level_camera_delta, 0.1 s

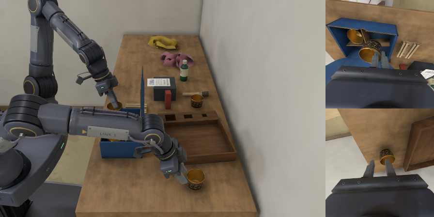R 78 679 590, 44 89 8, 3 -11 99, 31. L -180 637 921, 34 94 -9, -1 10 100, 6. Base. Camera 772, 1 58 81, 100 -2 0

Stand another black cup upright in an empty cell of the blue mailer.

R521504502500500498503 L500500495500500500494 B500500500
